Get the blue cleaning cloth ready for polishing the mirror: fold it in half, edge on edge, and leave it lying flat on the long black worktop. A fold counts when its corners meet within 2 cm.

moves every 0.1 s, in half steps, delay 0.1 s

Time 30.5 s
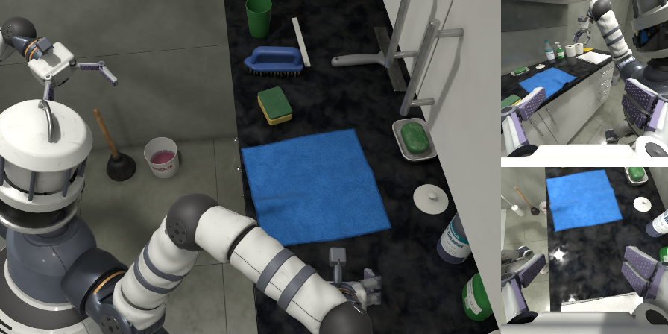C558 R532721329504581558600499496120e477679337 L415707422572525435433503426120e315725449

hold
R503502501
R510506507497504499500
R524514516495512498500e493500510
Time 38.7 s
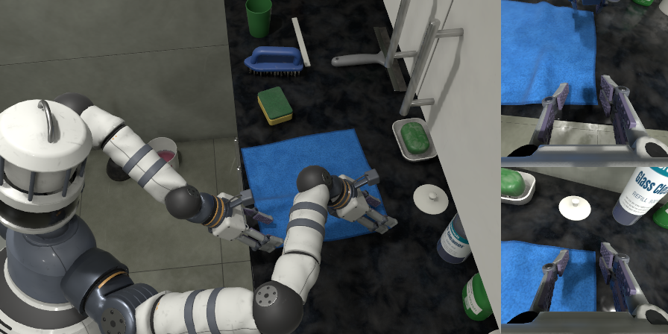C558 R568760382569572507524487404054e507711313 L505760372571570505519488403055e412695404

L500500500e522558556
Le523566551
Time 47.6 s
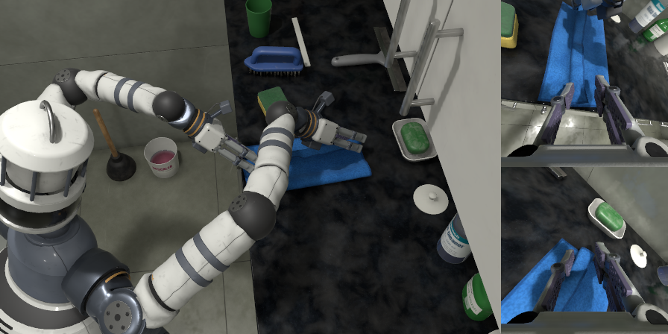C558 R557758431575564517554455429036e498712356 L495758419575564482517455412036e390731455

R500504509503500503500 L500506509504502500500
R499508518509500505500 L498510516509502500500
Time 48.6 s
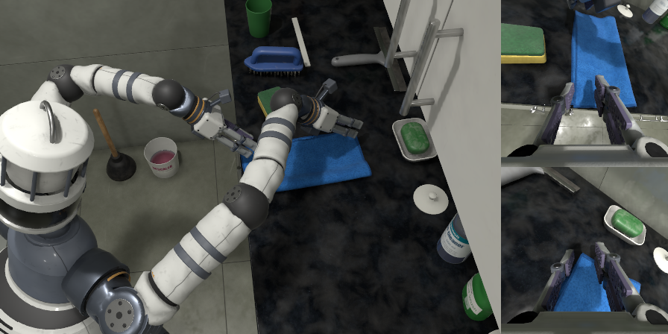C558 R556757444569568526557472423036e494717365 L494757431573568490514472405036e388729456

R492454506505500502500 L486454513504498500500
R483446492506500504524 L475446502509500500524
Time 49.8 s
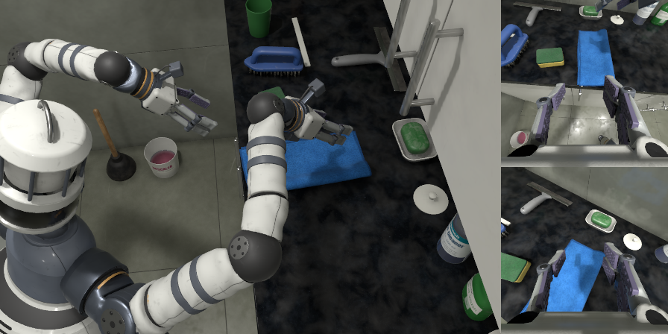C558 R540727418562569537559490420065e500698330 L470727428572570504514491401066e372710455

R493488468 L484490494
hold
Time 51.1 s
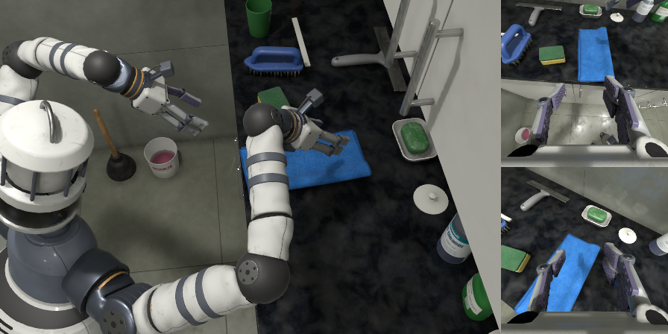C558 R538725411560570538559493420065e502701324 L466725427571571505515492401066e371709455

hold
hold
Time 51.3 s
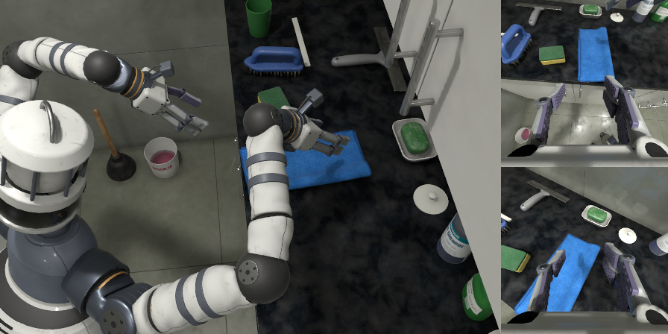C558 R538725411560570538559493420065e502701324 L466725427571571505515492401066e371709455

hold
hold
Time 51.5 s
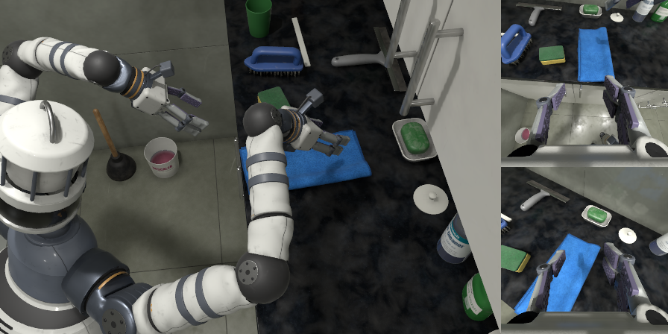C558 R538725411560570538559493420065e502701324 L466725427571571505515492401066e371709455

done
